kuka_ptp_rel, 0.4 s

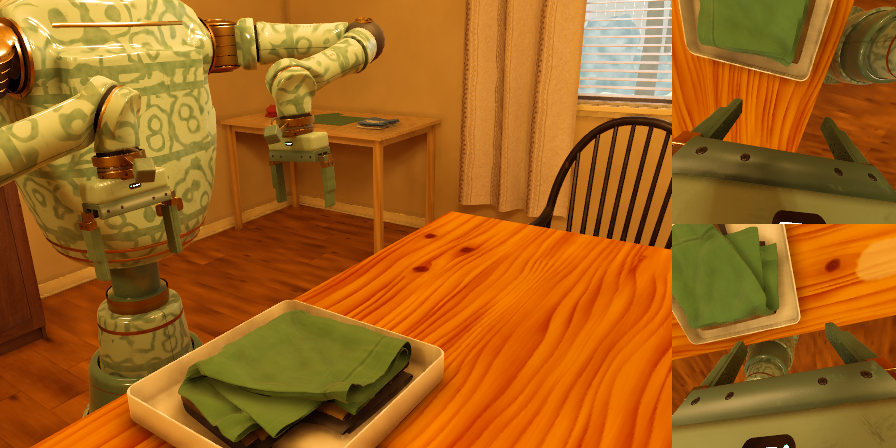R joints 54 49 -61 137 112 -131 125, 328 -191 1025, 11 0 -99, 0 -100 0, 110. L joints 96 46 -107 134 103 -94 28, 335 166 1026, 9 0 -100, -100 1 -9, 110. Torso joints 416. Base. Camera 1025 -637 1332, -58 75 -32, 80 60 -3

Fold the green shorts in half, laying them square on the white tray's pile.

END
